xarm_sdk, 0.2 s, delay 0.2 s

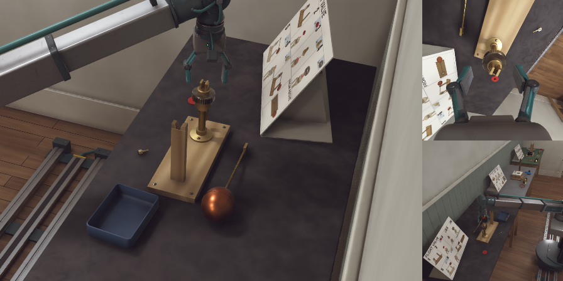R 738 539 203, 0 0 -100, -92 -40 0, 73. Camera 1102 -753 1092, -20 75 -63, 95 30 5
arm.set_servo_cartesian([737.6, 538.9, 203.0, 180.0, 0.2, -66.3])
arm.set_gripper_position(648)

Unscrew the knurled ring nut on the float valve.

arm.set_servo_cartesian([729.4, 546.4, 156.4, 180.0, -0.1, -81.2])
